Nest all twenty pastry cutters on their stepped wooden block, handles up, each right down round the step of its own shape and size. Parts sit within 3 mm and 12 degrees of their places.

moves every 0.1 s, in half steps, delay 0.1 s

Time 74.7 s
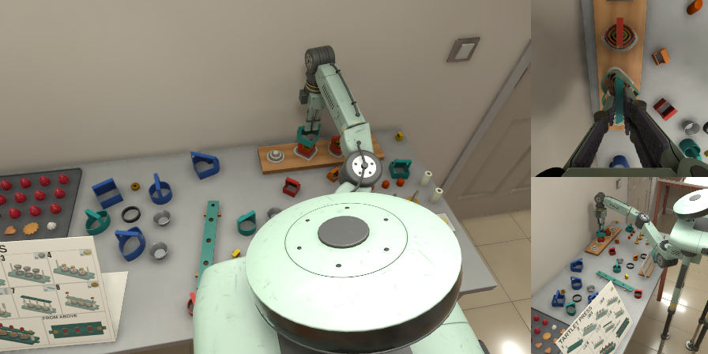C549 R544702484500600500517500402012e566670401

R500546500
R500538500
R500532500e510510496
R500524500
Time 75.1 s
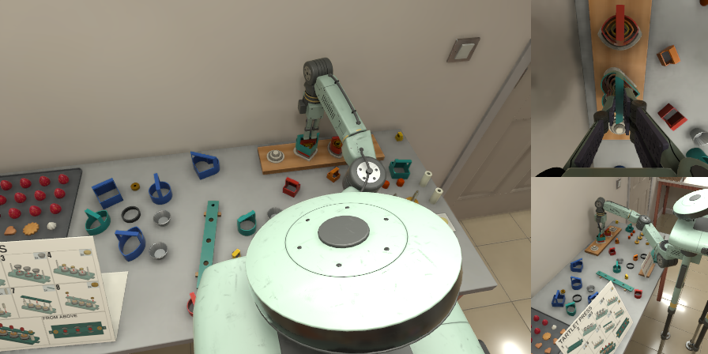C549 R543711484500600500517500402012e569675401

R502516500
R500510500
R500506500
hold
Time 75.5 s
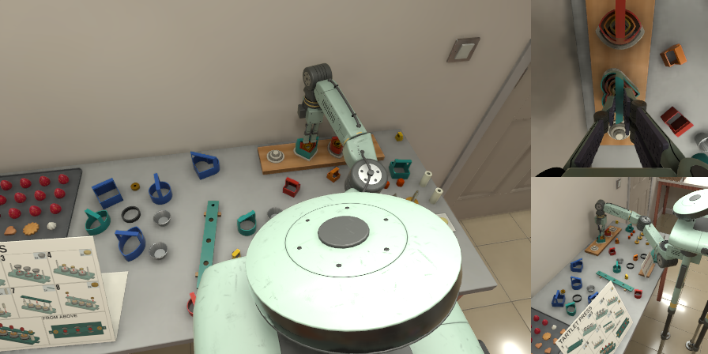C549 R544714484500600500517500402012e570676400

hold
hold
R500500500500500500510
hold
hold
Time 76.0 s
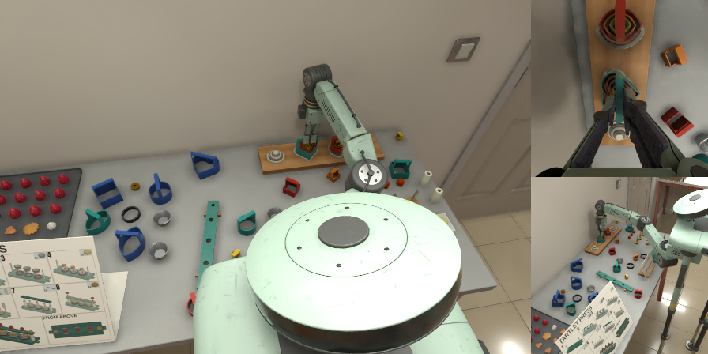C549 R544714484500600500517500402014e570676400

hold
hold
hold
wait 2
R498484500500500500508
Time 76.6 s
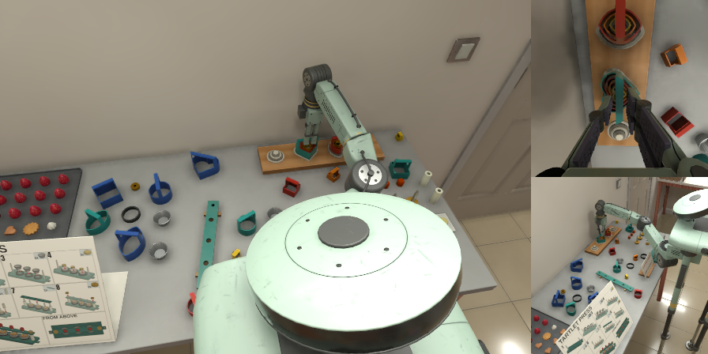C549 R544714484500600500517500402022e570676400

R494470498
R474458495500504500500
R452458490500508500500
R422466487500512500500e474478509
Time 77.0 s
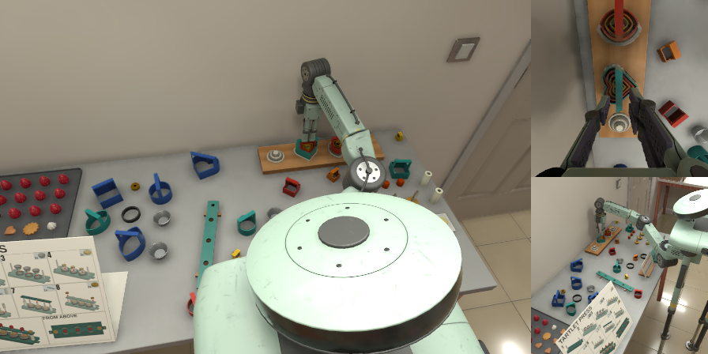C549 R538707483500600500515500401030e567672401

R403482483500514500500e472484511
R395496480500514500500e469492515
R393502480500514500500e465498517
R395504482500514502500e461500521
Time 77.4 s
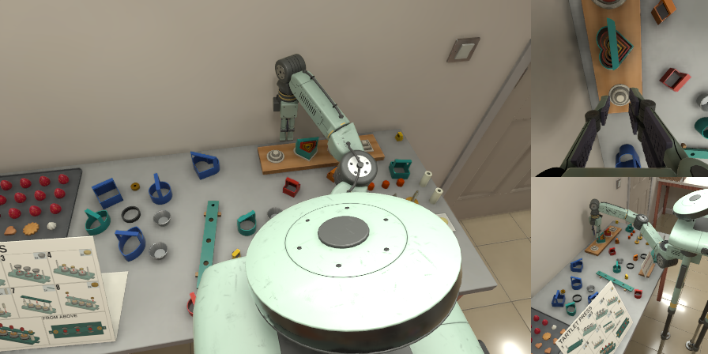C549 R517705479500600501504500400030e561670404

R393504482500514502500e455502522
R391504480500516500500e451498520
R391504480500516500500e445496520
R393502480500514500500e441496518
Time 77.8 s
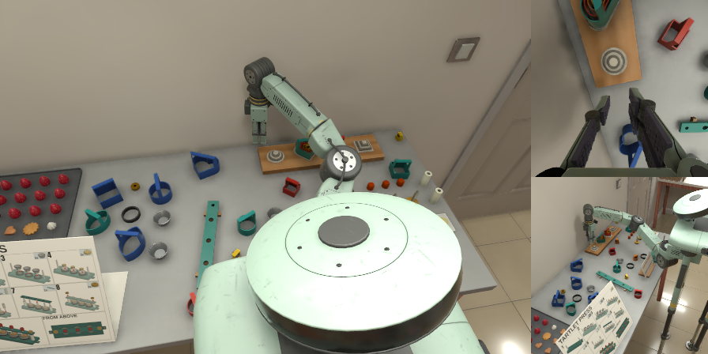C549 R495705475501600501493501400030e551670408

R393504480498514502500e435496518
R393504480500514502500
R395504480500514500500
R395504480500514500500
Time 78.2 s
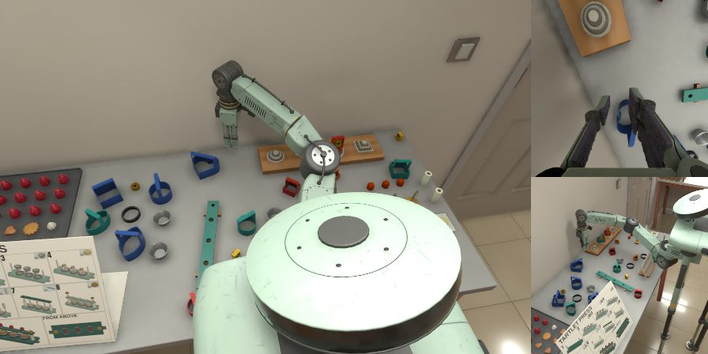C549 R472706470500600500483500401030e536670412

R401508483500514500500e428500508
R414512485500512502500e440500504
R432514488500510502500
R460514495
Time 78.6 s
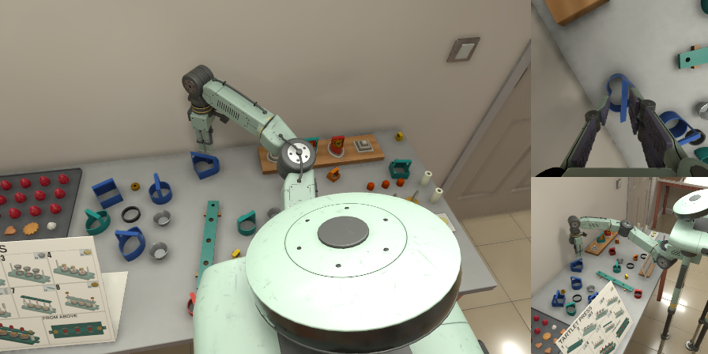C549 R454708467500600500474500403030e523670413

R478516497502504500500
hold
hold
R500500500
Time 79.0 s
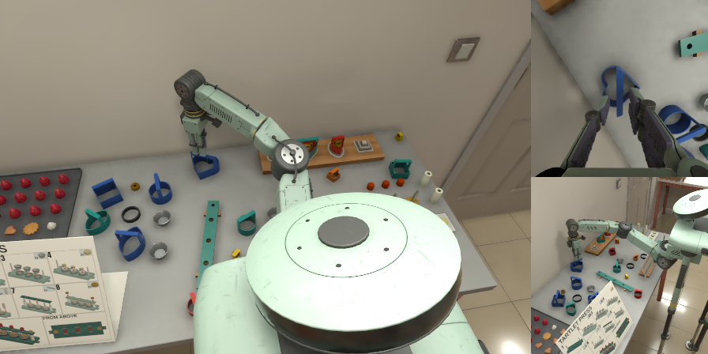C549 R451710466500600500472500404030e521671413

hold
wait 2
R500512500498500500492
R500526500
R500532500500502500500
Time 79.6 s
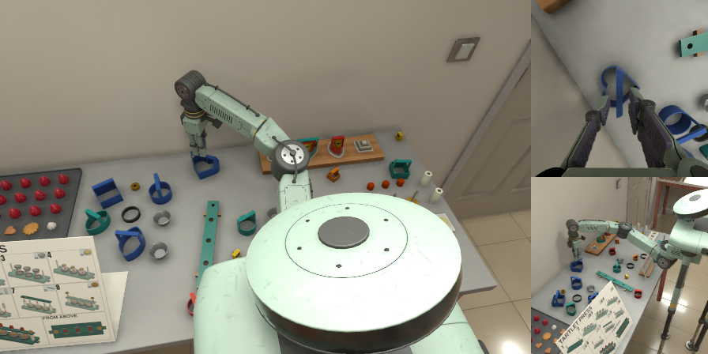C549 R451713466500600500473500404024e521673414

R500528500
R500520500
R500514500500500500488
R500506500500498500500
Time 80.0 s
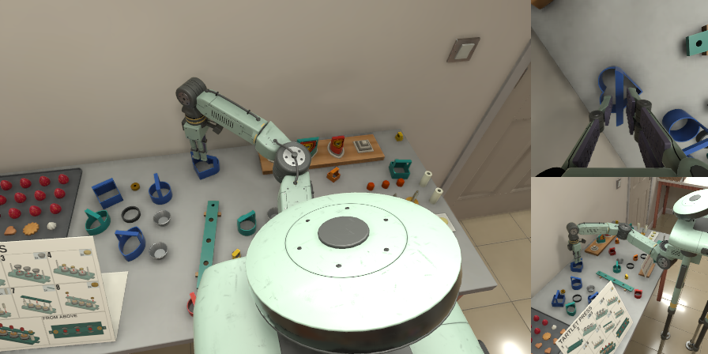C549 R451718466500600500472500404019e522675414

R500502500500496500500
R500500500500496500500
hold
hold
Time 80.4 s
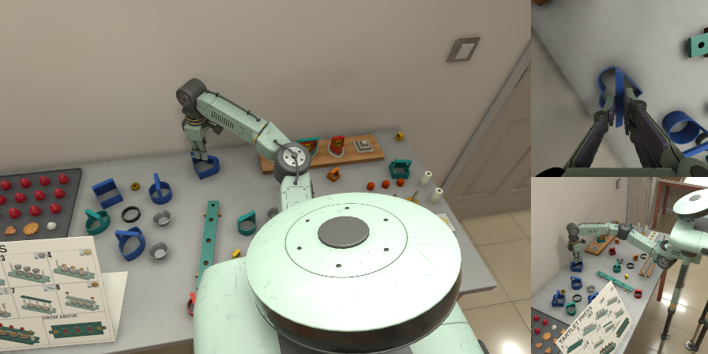C549 R451718466500600500474500404012e523675414

R500486500
R500468500e494478494
R502444500e490464490
R510426500500498500500
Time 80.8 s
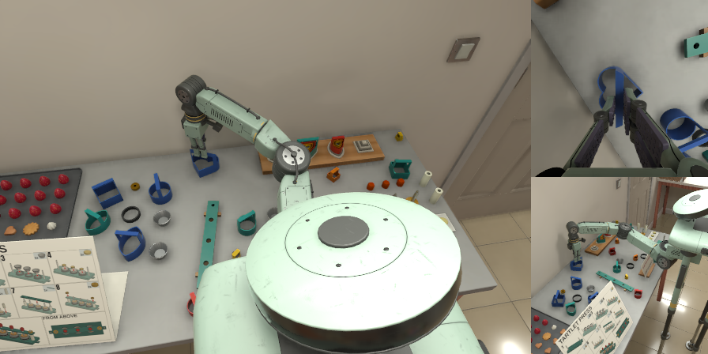C549 R451712466500600500474500404012e521671413

R528416503500494500500
R548414510500490500500
R574432515500488500500
R591454517500486500500e554478490
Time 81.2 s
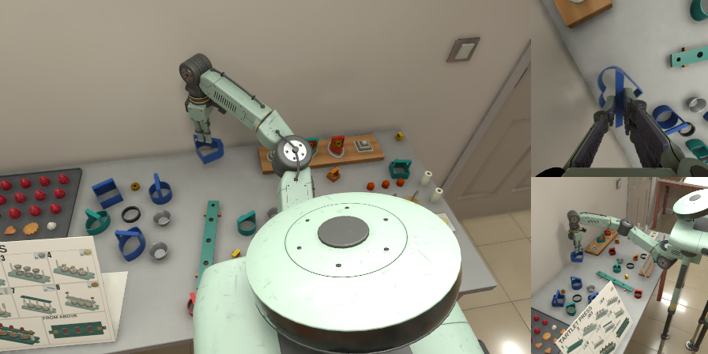C549 R461695468500600500480500402012e524664411

R603478520500486500500e568486490
R607488520500486500500e572494488
R609494520500486500500e570500488
R609494520500486498500e562500488
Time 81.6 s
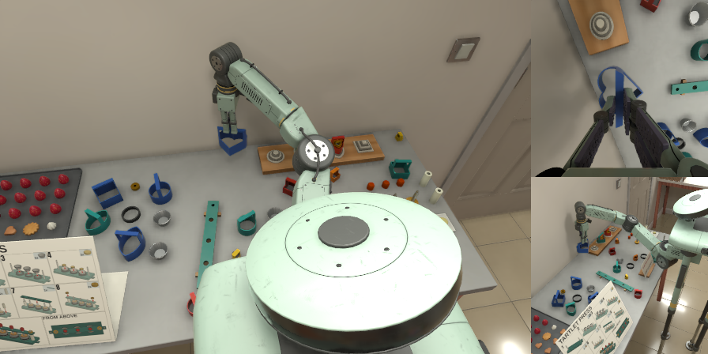C549 R483692472499600500490500400012e539663409

R607494520500486498500e557500486
R605494518500486500500e553500486
R607496520500486500500e549502486
R609494520500488500500e543500485
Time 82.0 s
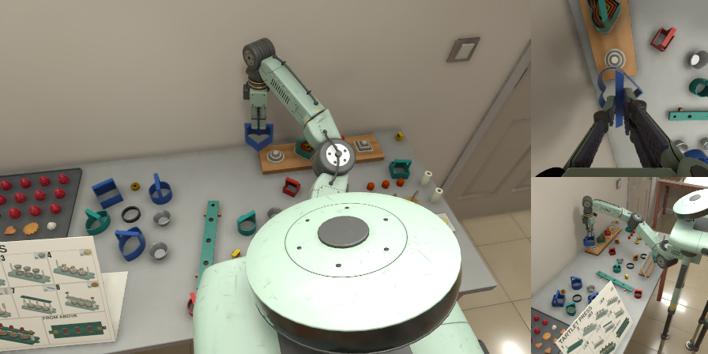C549 R505690477499600500501500400012e550663406

R607494520500488498500e537500485
R609494520500486498500e530498487
R605496520500486500500e524498491
R599498517500488500500e520500491
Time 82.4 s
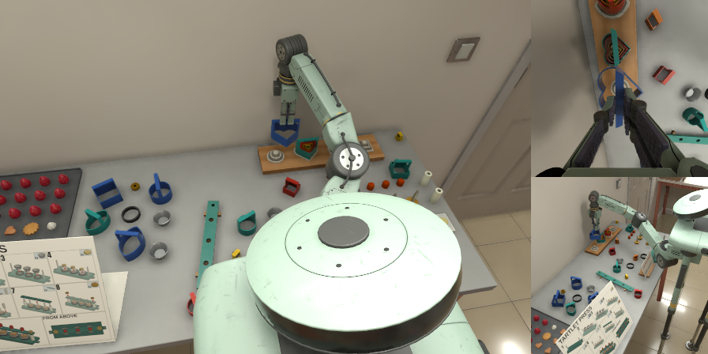C549 R528689481499600500510500401012e557663403

R586502515500490498500e514502494
R568508512500492498500e512506494
R542512507500494498500e510506498
R524514505500496500500e508504498
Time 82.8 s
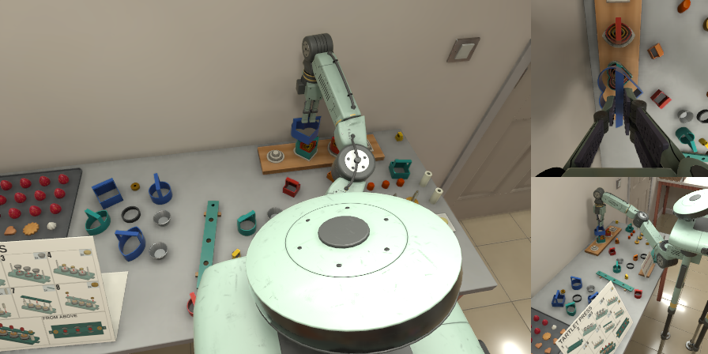C549 R542691484500600500516500401012e560664402

R510510502e506504498
hold
hold
hold
R498516500
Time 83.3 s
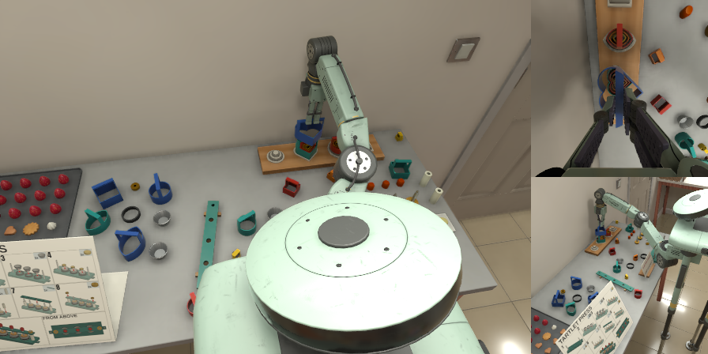C549 R544692484500600500517500401012e561665402

R498534500
R500548500
R500550500
R500548500
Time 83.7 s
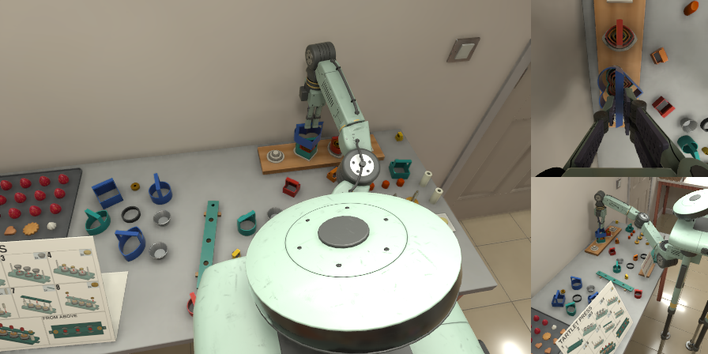C549 R544699484500600500517500401012e565670401

R500544500
R502538500e516514495
R500534500
R498526500
